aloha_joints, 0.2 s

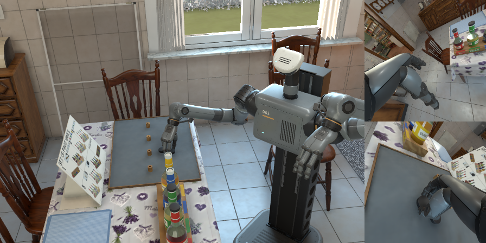R joints -33 25 46 125 67 -82 -36, 284 -536 40, 1 0 -100, 98 20 1, 31, tips 16 22 123, 26 69 125, 6 69 124, -13 40 59. L joints 57 114 -16 123 114 -78 32, 460 298 459, 1 -1 -100, -99 17 -1, 96, tips 17 13 122, 29 -106 123, 6 -107 125, -18 -107 121. Torso joints 588. Base. Camera 1532 726 1321, -62 -58 -53, -66 75 -4
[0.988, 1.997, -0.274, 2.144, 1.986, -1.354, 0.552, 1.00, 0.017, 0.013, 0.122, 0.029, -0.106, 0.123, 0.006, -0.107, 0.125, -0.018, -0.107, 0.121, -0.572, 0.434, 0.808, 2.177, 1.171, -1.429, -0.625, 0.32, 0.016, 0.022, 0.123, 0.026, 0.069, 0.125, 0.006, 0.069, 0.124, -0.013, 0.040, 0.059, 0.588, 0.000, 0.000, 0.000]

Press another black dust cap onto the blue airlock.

[0.988, 1.992, -0.272, 2.142, 1.983, -1.358, 0.553, 1.00, 0.017, 0.013, 0.122, 0.029, -0.106, 0.123, 0.006, -0.107, 0.125, -0.018, -0.107, 0.121, -0.472, 0.518, 0.734, 2.182, 1.135, -1.445, -0.512, 0.17, 0.019, 0.041, 0.118, 0.025, 0.057, 0.122, 0.006, 0.059, 0.121, -0.013, 0.041, 0.058, 0.588, 0.000, 0.000, 0.001]
